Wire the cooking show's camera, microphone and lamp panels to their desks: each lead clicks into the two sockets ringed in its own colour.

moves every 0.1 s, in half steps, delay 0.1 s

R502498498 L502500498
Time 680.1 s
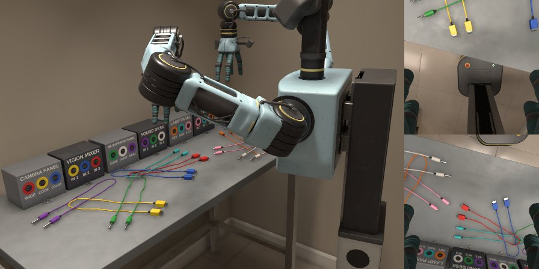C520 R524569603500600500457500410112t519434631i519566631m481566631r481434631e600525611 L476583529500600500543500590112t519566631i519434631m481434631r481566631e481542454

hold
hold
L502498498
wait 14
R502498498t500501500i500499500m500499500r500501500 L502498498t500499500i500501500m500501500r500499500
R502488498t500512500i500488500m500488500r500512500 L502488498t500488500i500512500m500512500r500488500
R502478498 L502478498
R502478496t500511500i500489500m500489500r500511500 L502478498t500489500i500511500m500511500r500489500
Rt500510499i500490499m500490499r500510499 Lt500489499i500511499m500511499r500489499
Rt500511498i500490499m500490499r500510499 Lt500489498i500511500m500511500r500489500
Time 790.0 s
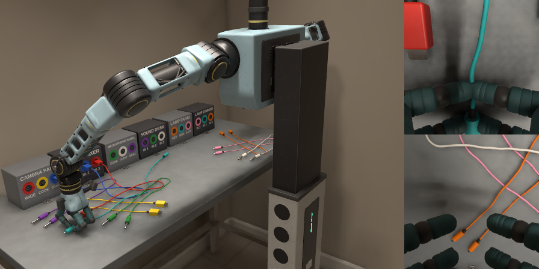C520 R551627688500600500458500409024t519480609i519520609m481520609r481480609e621543676 L402663504500600500582500443000t519505607i519495607m481489608r481512608e455556483

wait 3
L502498500
hold
hold
L500498498t500489491i500517484m500519482r500480482
Lt500502500i500503497m500507495r500492495
Lt500519506i500483506m500488505r500511505
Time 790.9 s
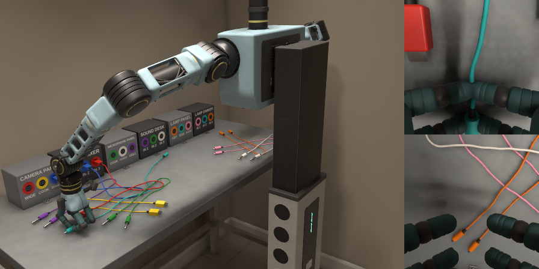C520 R551627688500600500458500409024t519480609i519520609m481520609r481480609e621543676 L402663504500600500582500443000t519505607i519495607m481489608r481512608e455556483

Lt500525507i500475507m500481506r500518506
Lt500526507i500472507m500478506r500521506
Lt500516504i500483504m500485504r500515504
Lt500510502i500490502m500490502r500510502
Lt500506501i500495501m500494501r500506501
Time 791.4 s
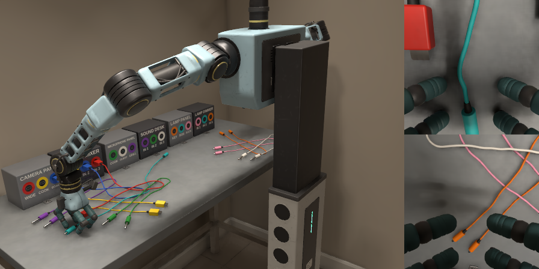C520 R551627688500600500458500409024t519480609i519520609m481520609r481480609e621543676 L402662504500600500582500443044t519530614i519470614m481470614r481530614e455555483

L500500498t500506501r500505501
L500494498
L502488498m500495501r500505501
L502484498i500499500m500497500r500503500
L502480498t500501499i500500499m500500499r500500499
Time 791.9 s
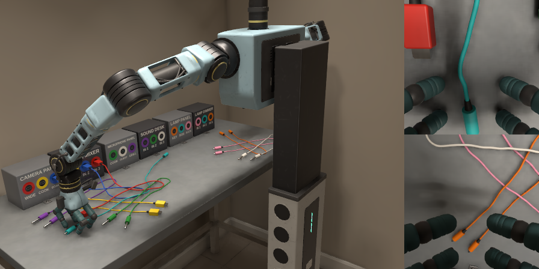C520 R551627688500600500458500409024t519480609i519520609m481520609r481480609e621543676 L402661504500600500582500443047t519532615i519469615m481469615r481532615e455555483

L502480500t500499499m500501499r500499499
L502480500
L502480500
L502478500
L502476500
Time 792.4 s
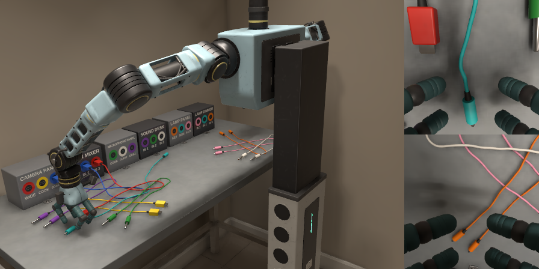C520 R551627688500600500458500409024t519480609i519520609m481520609r481480609e621543676 L402658504500600500582500442045t519531614i519470614m481470614r481530614e456552482

L502468500
L502460500t500495496i500504496m500504496r500496496
L502458500t500491495i500509495m500509495r500491495
L502460500t500491495m500509495r500491495
L502456500t500499499i500503499m500503499r500497499
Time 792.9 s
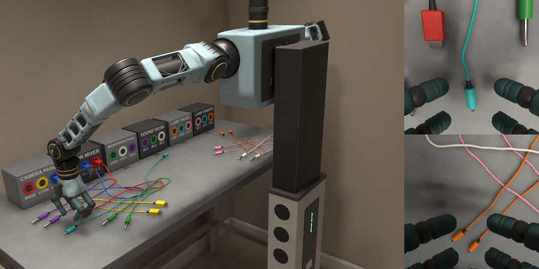C520 R551627688500600500458500409024t519480609i519520609m481520609r481480609e621543676 L402651504500600500582500443034t519525611i519475611m481475611r481526611e457548480

L502448498t500492494i500513492m500513492r500487492
L502442500t500495498i500506497m500506497r500494497
L502442498t500490494i500513492m500513492r500487492
L502448500t500501502i500496503m500496503r500503503
L502458500
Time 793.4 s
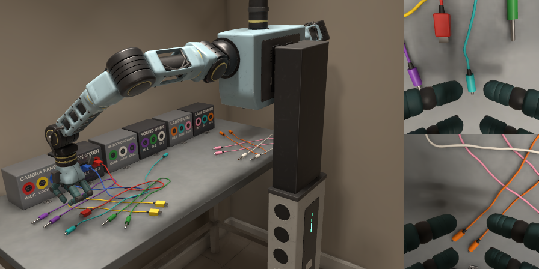C520 R551627688500600500458500409024t519480609i519520609m481520609r481480609e621543676 L402640504500600500582500443014t519516607i519487605m481486605r481514605e459542478

L502474500
Lt500502501r500504502
hold
hold
L504498503500512500500
L511500511500528500500e502506498
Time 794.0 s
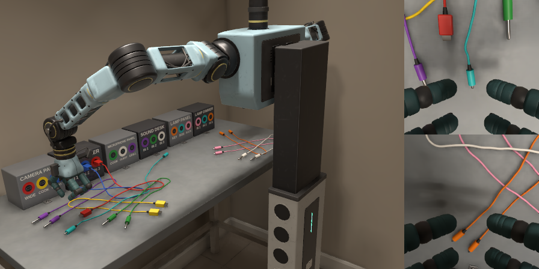C520 R551627688500600500458500409024t519480609i519520609m481520609r481480609e621543676 L402636504500600500582500443024t519520609i519480609m481480609r481520609e461539477

L521500524500554500500
L530502535500578500500
L537500544500602500500
L542502551500616500500
L545502553500622500500
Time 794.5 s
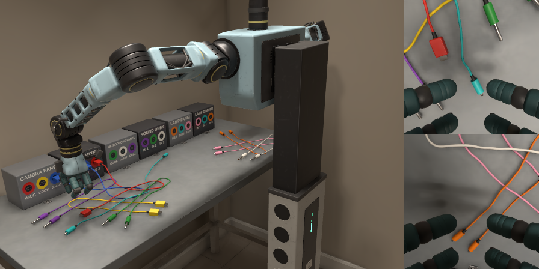C520 R551626688500600500458500409024t519480609i519520609m481520609r481480609e621543676 L406636509500600500554500416024t519520609i519480609m481480609r481520609e461539477

L545502555502626500500
L545502555502626498500
L545502555502626498500
L545502553500626500500
L545502553500626500500
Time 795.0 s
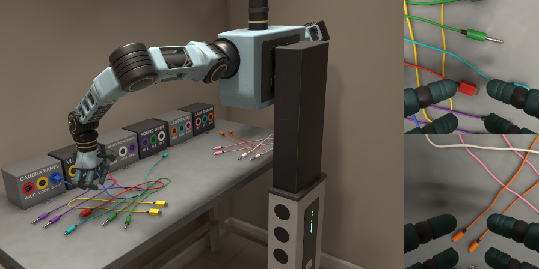C520 R551627688500600500458500409024t519480609i519520609m481520609r481480609e621543676 L415637520500600500470500405024t519520609i519480609m481480609r481520609e461539477

L545502555500626500500
L545502555500626500500
L547502555502626500500
L547502553502626500500
L542502551502620500500
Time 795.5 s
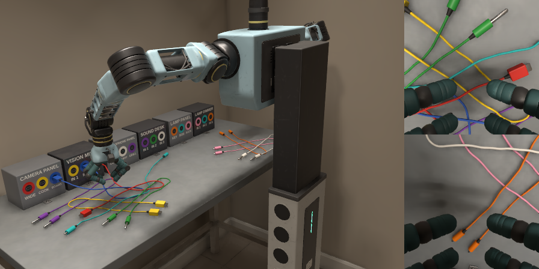C520 R551627688500600500458500409024t519480609i519520609m481520609r481480609e621543676 L423638531500600500407500463024t519520609i519480609m481480609r481520609e460541478

L540502546500610500500
L531502537500586500500
L523500525500562500500
L514500514500536500500
hold
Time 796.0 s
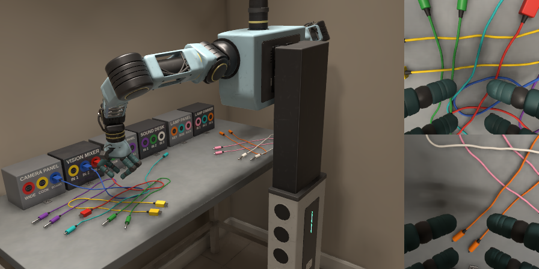C520 R551627688500600500458500409024t519480609i519520609m481520609r481480609e621543676 L430638540500600500406500533024t519520609i519480609m481480609r481520609e458545480

hold
hold
hold
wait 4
L500500498 B498504500
B493514500
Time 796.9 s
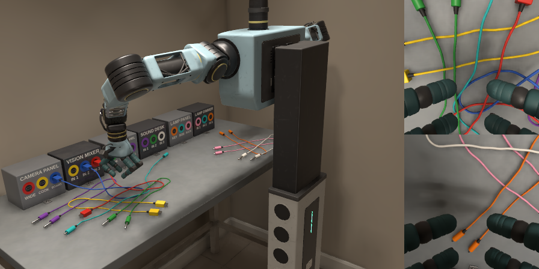C520 R551627688500600500458500409024t519480609i519520609m481520609r481480609e621543676 L431638541500600500408500540024t519520609i519480609m481480609r481520609e457545480

B486529500
L499502488502500500500 B479541500
B475549500
B475549500
B478544500
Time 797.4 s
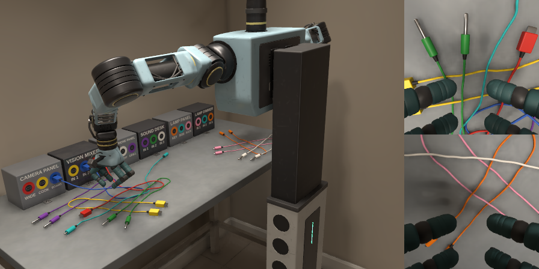C520 R547626668500600500458500409024t519480609i519520609m481520609r481480609e618543659 L426638520500600500408500540024t519520609i519480609m481480609r481520609e454545463

B484533500
B491518500
L506496513
hold
hold
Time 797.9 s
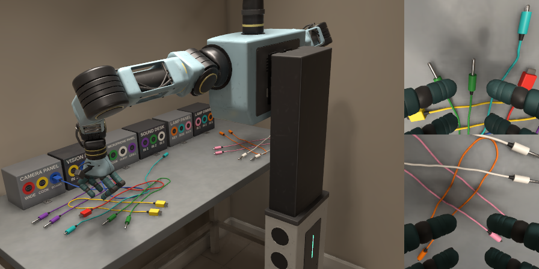C520 R544626655500600500458500409024t519480609i519520609m481520609r481480609e614543643 L423638508500600500408500540024t519520609i519480609m481480609r481520609e450545447

hold
hold
hold
hold
hold
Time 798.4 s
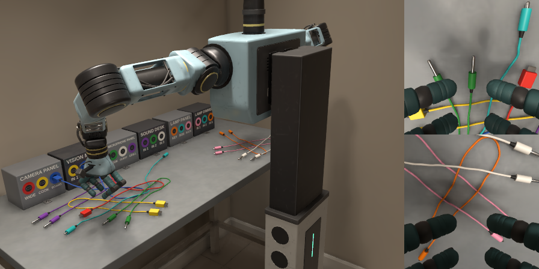C520 R544626655500600500458500409024t519480609i519520609m481520609r481480609e614543643 L423638508500600500408500540024t519520609i519480609m481480609r481520609e450545448

hold
hold
hold
hold
L517512492500490500500
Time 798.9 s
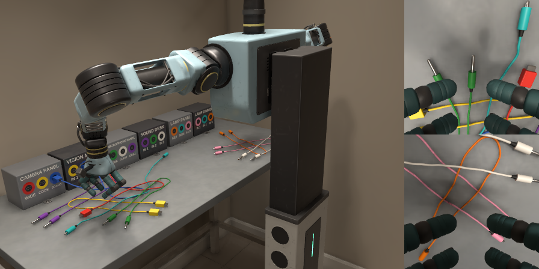C520 R544627656500600500458500409024t519480609i519520609m481520609r481480609e614543643 L424638509500600500408500540024t519520609i519480609m481480609r481520609e450545448

L537526488500476500500
L566548478500458500500
L583564472500448500500
L579580472500452500500
L560588479500462500500
